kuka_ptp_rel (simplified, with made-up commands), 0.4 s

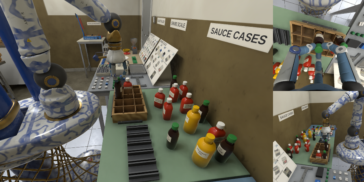R joints -7 -8 -5 133 0 55 -53, 336 9 181, 0 1 -100, 58 82 1, 18, tips 0 -17 146, 16 9 146, -14 8 147. Torso joints 528. Base. Camera 180 -561 465, 36 77 -53, 91 -42 0

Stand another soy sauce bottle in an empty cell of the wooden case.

PTP_REL {A1 0.10, A2 4.52, A3 -0.27, A4 4.14, A5 0.50, A6 -8.65, A7 -0.72}
GRIP(3.2)
